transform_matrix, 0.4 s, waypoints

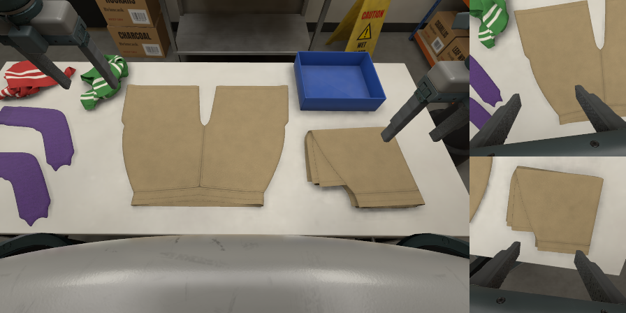R 376 -384 1053, -7 0 -100, 1 -100 0, 96. L 489 326 1093, 11 0 -99, 1 -100 0, 96. Base. Head 0 63. Camera 117 0 1456, 45 0 -89, 0 -100 0
right matrix: 0.998 0.006 -0.068 0.376 0.006 -1.000 -0.005 -0.384 -0.068 0.004 -0.998 1.053; gripper: 0.096
left matrix: 0.994 0.006 0.111 0.489 0.005 -1.000 0.004 0.326 0.111 -0.004 -0.994 1.093; gripper: 0.096
base: 0.000 0.000 0.000
head: 0.001 1.097

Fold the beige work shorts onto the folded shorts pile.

right matrix: 0.995 0.005 -0.097 0.366 0.005 -1.000 -0.003 -0.334 -0.097 0.003 -0.995 1.003; gripper: 0.085
left matrix: 0.991 0.005 0.134 0.549 0.005 -1.000 -0.003 0.236 0.134 0.004 -0.991 1.073; gripper: 0.085
head: -0.003 1.083
